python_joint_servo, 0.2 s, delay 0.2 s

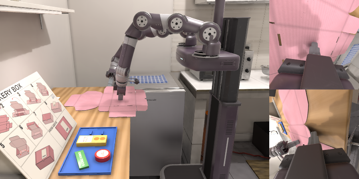R joints 16 92 -7 60 -120 -55 123, 591 -180 924, 20 68 -70, 0 -72 -70, 0. L joints -9 73 1 90 -101 -25 115, 504 25 917, 11 -44 -89, -1 -90 44, 0. Torso joints 883. Base. Camera 430 1230 1378, -1 -95 -32, -100 2 -1
right.servo_j([0.286, 1.599, -0.120, 1.039, -2.098, -0.965, 2.155])
right.gripper.move(0.000)
left.servo_j([-0.154, 1.267, 0.011, 1.578, -1.770, -0.438, 2.005])
left.gripper.move(0.000)
torso.move(0.883)
base.move(0.000, 0.000, 0.000)

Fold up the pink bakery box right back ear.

right.servo_j([0.271, 1.589, -0.122, 1.044, -2.106, -0.970, 2.167])
left.servo_j([-0.157, 1.277, 0.015, 1.569, -1.759, -0.434, 1.995])
